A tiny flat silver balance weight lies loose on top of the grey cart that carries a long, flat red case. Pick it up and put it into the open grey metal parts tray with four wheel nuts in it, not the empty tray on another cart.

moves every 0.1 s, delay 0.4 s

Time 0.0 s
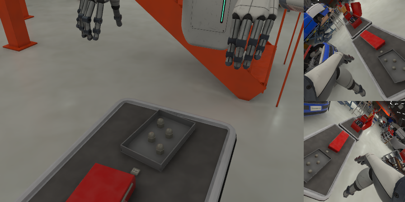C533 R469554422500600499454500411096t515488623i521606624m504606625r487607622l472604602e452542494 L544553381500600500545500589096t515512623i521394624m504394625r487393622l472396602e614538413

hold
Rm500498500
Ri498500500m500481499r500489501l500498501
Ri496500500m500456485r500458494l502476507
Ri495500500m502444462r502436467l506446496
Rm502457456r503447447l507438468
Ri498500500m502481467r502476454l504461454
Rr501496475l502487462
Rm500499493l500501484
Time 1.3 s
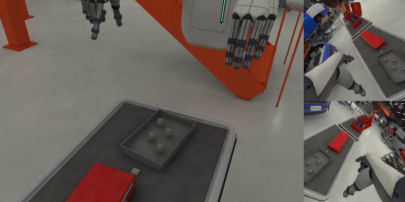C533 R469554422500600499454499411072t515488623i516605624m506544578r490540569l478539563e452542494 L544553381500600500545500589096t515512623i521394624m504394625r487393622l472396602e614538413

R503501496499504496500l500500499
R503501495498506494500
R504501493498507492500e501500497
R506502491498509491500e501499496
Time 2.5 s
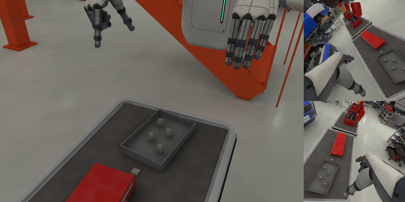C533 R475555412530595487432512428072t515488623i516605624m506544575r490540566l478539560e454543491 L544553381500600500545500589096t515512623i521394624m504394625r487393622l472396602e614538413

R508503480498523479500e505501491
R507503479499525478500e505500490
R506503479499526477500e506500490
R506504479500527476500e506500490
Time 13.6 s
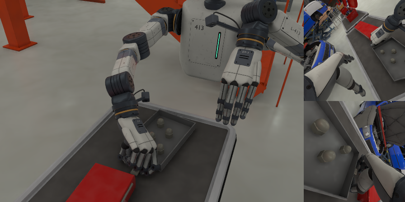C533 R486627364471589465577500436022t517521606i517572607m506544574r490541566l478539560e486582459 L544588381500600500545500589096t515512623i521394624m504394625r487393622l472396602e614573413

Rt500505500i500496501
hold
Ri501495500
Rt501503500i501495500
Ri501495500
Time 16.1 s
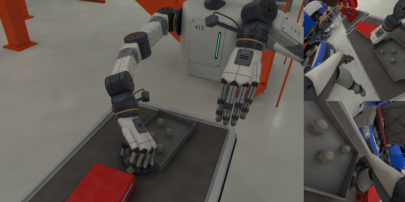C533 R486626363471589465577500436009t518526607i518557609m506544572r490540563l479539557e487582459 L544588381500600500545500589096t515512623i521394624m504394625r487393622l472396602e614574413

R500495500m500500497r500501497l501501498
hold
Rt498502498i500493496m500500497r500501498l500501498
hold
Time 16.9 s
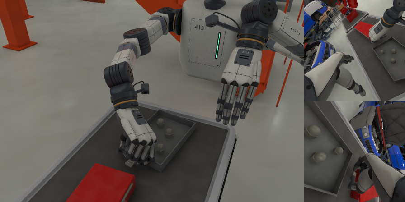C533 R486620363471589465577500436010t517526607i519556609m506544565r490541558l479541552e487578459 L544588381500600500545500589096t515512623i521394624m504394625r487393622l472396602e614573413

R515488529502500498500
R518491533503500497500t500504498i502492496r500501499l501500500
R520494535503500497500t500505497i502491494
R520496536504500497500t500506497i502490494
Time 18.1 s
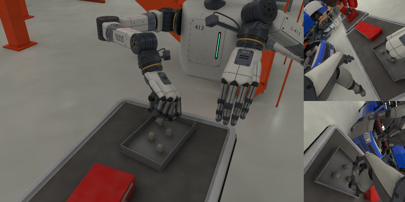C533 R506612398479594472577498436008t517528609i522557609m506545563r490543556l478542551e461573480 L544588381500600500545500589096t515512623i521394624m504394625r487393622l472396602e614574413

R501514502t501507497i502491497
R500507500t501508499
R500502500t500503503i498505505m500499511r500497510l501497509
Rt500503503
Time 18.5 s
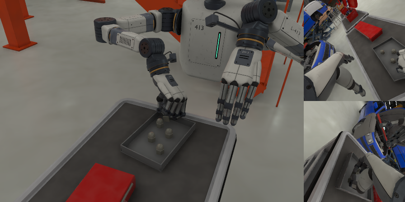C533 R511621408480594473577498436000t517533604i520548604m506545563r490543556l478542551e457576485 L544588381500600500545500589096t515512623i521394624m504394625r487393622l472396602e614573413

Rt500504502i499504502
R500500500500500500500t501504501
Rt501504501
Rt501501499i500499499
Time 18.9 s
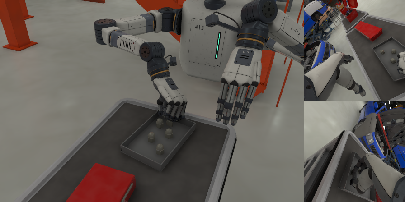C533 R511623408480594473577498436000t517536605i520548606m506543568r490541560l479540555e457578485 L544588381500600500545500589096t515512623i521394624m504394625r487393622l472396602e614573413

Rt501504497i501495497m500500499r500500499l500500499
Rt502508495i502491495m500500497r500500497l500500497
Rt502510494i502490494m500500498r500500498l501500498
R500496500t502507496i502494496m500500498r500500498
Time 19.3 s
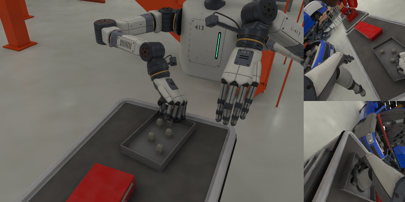C533 R512623408481594473577498436000t517540607i519552608m506544574r490540566l479539560e457578485 L544588381500600500545500589096t515512623i521394624m504394625r487393622l472396602e614574413

R500491500t501499500i500504499m500500501r500500501l501500501
R500482500t500490501i498513501m500500502r500500502l500500502
R500472499t500488501i496516501m500500503
R499463501t499488500i497512501r500500502
R499457504t499484501i497518500
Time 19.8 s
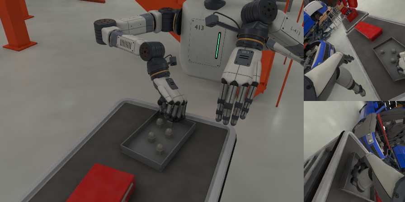C533 R511622408481594473577498436000t517540606i521550607m506544571r490540564l479539558e457578485 L544588381500600500545500589096t515512623i521394624m504394625r487393622l472396602e614573413

R497454509t497482510i496523514
R496454515t499477517i497532518
R494458521t499469515i499528513e496478515
R493464526t501476507
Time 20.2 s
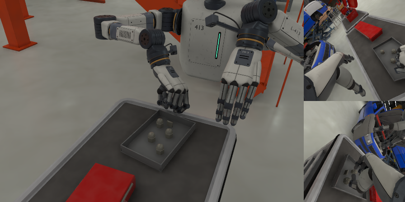C533 R511610408481594473577498436010t517530606i519564608m506544574r490540566l479539559e457573485 L544588381500600500545500589096t515512623i521394624m504394625r487393622l472396602e614573413

R493473526t500486501i501506498
R494482522t499495499
R496491514
R498496506t500499500
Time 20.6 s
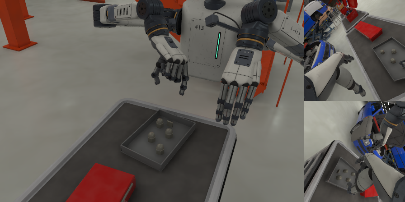C533 R510591414481594473577497436053t516503623i514600625m506544574r490540566l479539560e456563489 L544588381500600500545500589096t515512623i521394624m504394625r487393622l472396602e614574413

hold
hold
hold
hold
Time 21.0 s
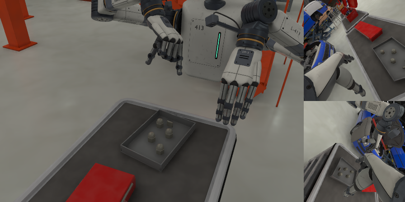C533 R507582424481594473577497436069t515489623i515602625m506544574r490540566l479539560e454560496 L544588381500600500545500589096t515512623i521394624m504394625r487393622l472396602e614574413

hold
hold
hold
hold
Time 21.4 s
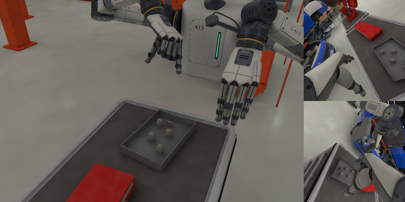C533 R507582424481594473577498436070t515488623i515601625m506544574r490540566l479539560e454560496 L544588381500600500545500589096t515512623i521394624m504394625r487393622l472396602e614574413

hold
hold
hold
hold
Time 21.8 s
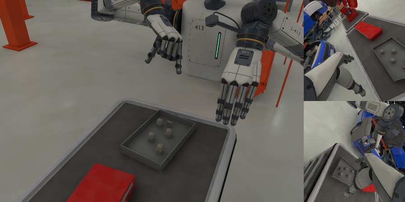C533 R507582424481594473577498436070t515488623i515601625m506544574r490540566l479539560e454560496 L544588381500600500545500589096t515512623i521394624m504394625r487393622l472396602e614574413

hold
hold
hold
hold
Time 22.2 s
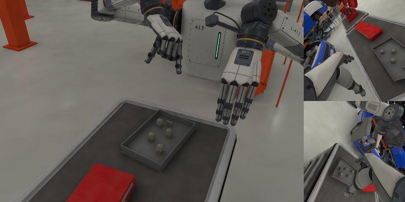C533 R507582424481594473577498436070t515488623i515601625m506544574r490540566l479539560e454560496 L544588381500600500545500589096t515512623i521394624m504394625r487393622l472396602e614574413

done
